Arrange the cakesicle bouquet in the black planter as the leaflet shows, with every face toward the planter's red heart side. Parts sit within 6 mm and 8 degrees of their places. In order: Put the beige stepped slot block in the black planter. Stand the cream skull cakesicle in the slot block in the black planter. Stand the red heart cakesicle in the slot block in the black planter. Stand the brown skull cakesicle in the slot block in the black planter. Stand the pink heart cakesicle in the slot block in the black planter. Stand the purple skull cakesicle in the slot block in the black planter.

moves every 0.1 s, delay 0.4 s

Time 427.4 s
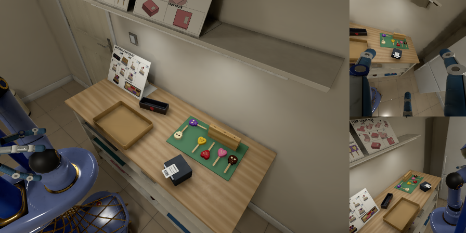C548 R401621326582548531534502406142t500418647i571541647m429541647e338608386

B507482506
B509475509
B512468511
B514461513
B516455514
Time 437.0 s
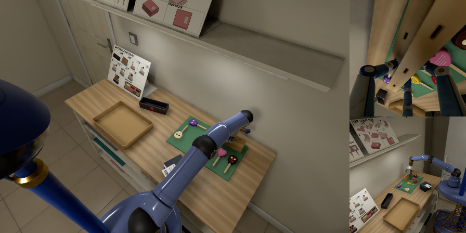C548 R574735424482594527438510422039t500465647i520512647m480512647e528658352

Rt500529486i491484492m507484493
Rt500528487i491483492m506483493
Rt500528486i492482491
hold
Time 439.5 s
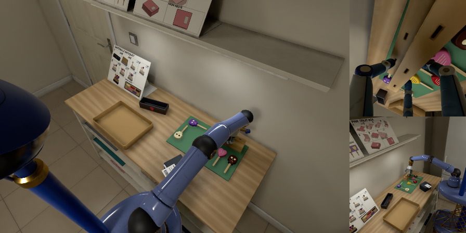C548 R574735424482594527438510422057t500462647i530519647m469519646e528658352

R511499494500497500500
R510500494
R508500495500498499500
R504500497
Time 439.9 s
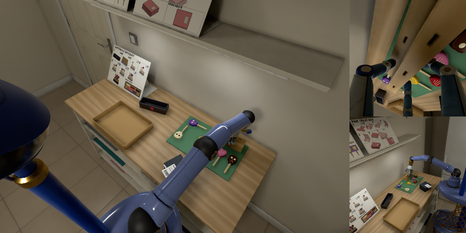C548 R577735422481594527441510420060t500462647i533519647m467519647e530661351

hold
hold
Rt500503500i498499500m502499500
Rt500509500i493496500m507496500
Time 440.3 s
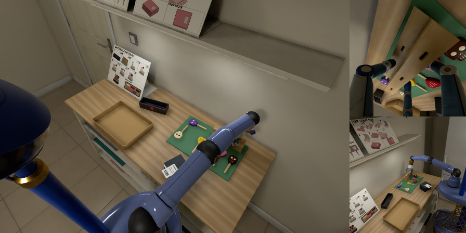C548 R581735420481595526443511418060t500462647i533519647m467519647e532664350

Rt500512500i490494500m510494500
Rt500512500i490494500m510494500
Rt500505500i490494500m510494500
Rt500505498i495496498m505497498
Rt500515493i485489491m515491492
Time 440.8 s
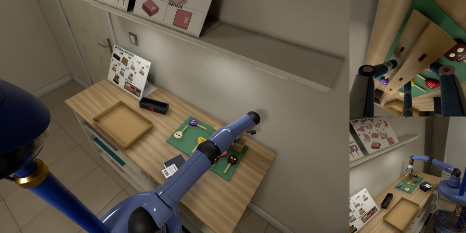C548 R581735420481595526443511418046t500470647i528516647m472516647e532664350

Rt500524487i476484483m523485484
Rt500527486i476482483m523483484
Rt500529485i484481488m516482488
Rt500528486i494482494m508481492
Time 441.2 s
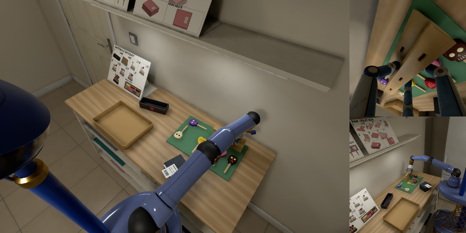C548 R581735420481595526443511418032t500474647i519514646m482513645e532664350

Ri496481494m507481492
Ri497480494m506480492
R501500500500500500500
Ri498480495m505479492
Ri500480495m504479492
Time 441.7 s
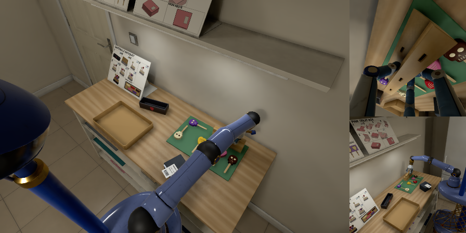C548 R581735420480595526443510418020t500474646i506512640m492512641e532664350

R500500500
Ri502479495m503478492
R500498500t500530485i503479496m502478493
R500490500
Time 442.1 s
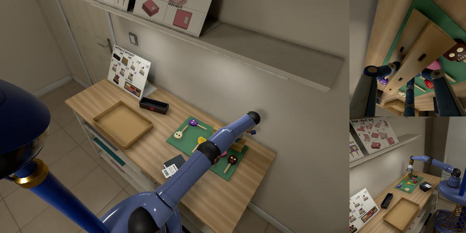C548 R581735420480595525443510418019t500473647i506512641m492511641e532665350

R500480500501499500500t500530484i505479496m500478493
R499476496501493499500
R497477492500487497500
R496482490500484496500m499478493
R495486489500482496500
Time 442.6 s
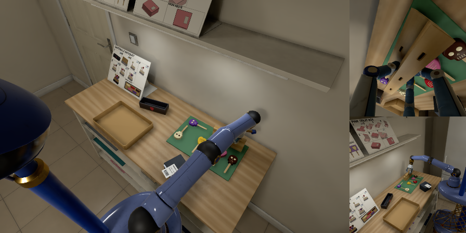C548 R581731420480595525444510418019t500473647i507511641m493511642e532664350

R496490489500482497500
R496493490500484497500
R497494491500488497500t500532483i504479496m498478494
R498495494500491498500
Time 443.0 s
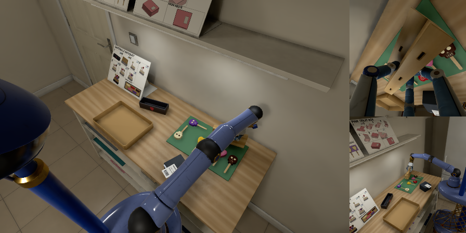C548 R579724416480596521464512407019t500472647i508510642m492510642e531658349

R499497497500495499500
hold
R500498499
hold
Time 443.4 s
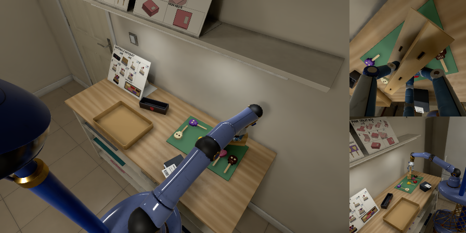C548 R578722412480596516484513402019t500473647i508510642m492510642e530654348

hold
hold
R499497498500496499500
R499496496500492498500
R498495494500488497500
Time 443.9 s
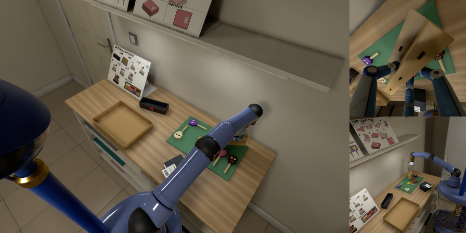C548 R578722412480597516485513402019t500473647i508510642m492510642e530654348

R498495492500485496500
R498494491499483496500
R498493492499482496500
R499494493499482496500
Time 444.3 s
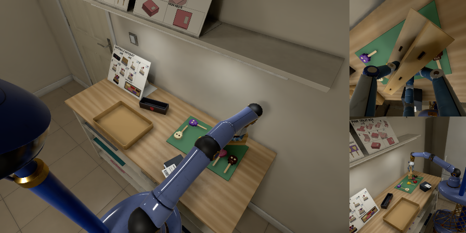C548 R578721410480597513496513401019t500473647i508510642m492510642e529652348

R499494494498482496500
R499494495498482496500
R500494495498482496500
R500495495498482495500
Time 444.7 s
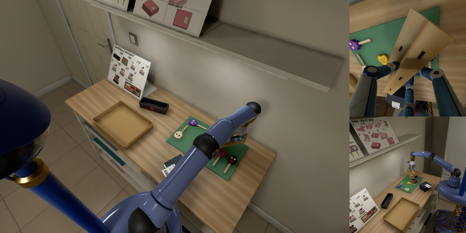C548 R577719406484598507523511403020t500473647i508510642m492510642e527649348

R500495497498482495500
R500494498498482496500
R500495497497482496500
R501495497497482496500
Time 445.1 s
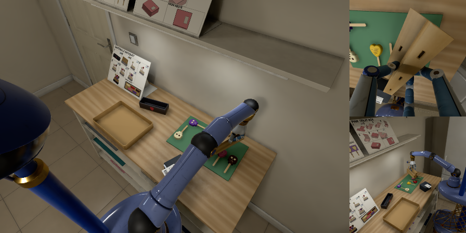C548 R577717404489599500549505413020t500472647i508510642m492510642e525647348

R500495498497482496500t500529486i485486487m515486487
R500495499497482496500
R501495499497482496500
R501496498497482496500
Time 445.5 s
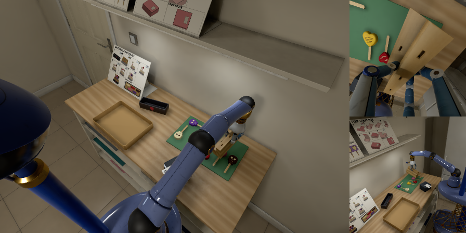C548 R578716403496600493571498430020t500472647i508510642m492510642e523645349

R501496499497483496500
R500495499497483497500
R500496499497482497500
R501496499497482496500
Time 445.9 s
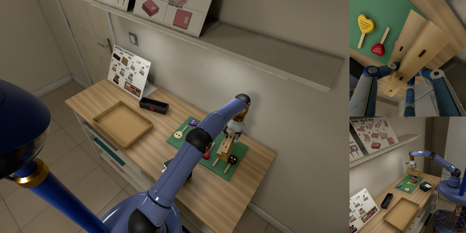C548 R578714402505599489587490452019t500474647i506512642m494512641e520643350

R501496499496482496500
R501496500496482497500
R501497500496482497500
R501497499496482497500
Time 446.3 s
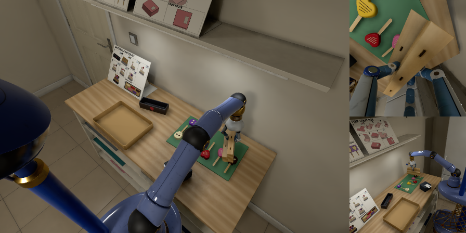C548 R579713402513598486596484478019t500474647i506512641m494512641e517640350

R500496499497482497500
R500497500497482497500e498491495
R501497500496482497500
R501497499496482498500
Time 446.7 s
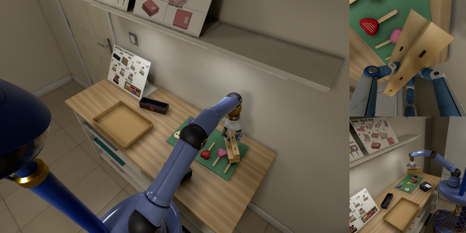C548 R580712402522596485598479506019t500474647i506512641m494512641e515637349

R500497500496482498500
R501497500496482498500
R501498500496482498500
R501498499496482498500
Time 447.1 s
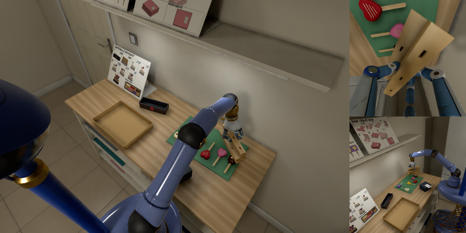C548 R581712402530595487591476534019t500474647i506512641m494512641e513633347

R501498499496482498500
R501499500496482499500
R501499500496482499500
R501499499496483499500
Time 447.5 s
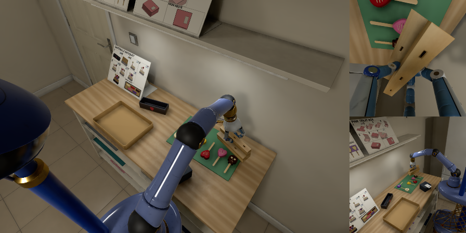C548 R581711402536593490577477559019t500474647i506512641m494512641e512630345

R500500500496483499500
R500501500496484499500
R501501500497487499500
R501502499498491500500
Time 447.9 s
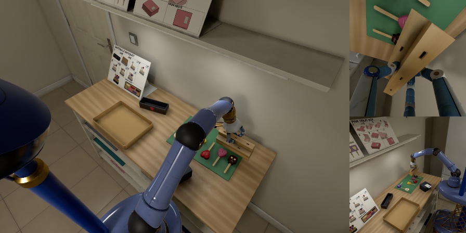C548 R582712402539592494558480579019t500474647i506512641m495512641e512628343

R500503499499494500500
R499501500499497500500
hold
hold
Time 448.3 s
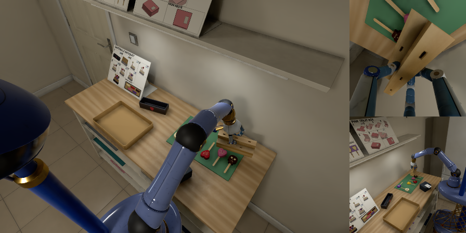C548 R583713402541591498541483590019t500474647i506512641m495512641e513627341

hold
hold
B500504500
B500509500
B500514500
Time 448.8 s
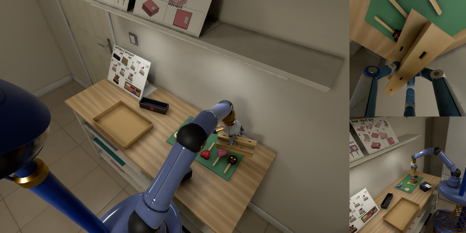C548 R582713402541591499539484591019t500474647i506512641m495512641e513627341

B500518500
B500522500
B500526500
B500531500
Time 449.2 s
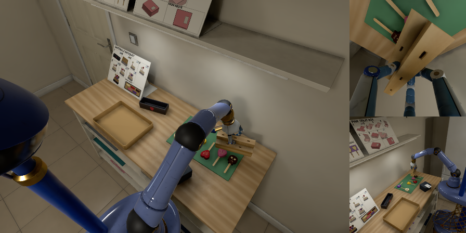C548 R580713405541591499539484591019t500474647i506512641m495512641e510627343

B500535499
B500538499
B500542500
B500545500
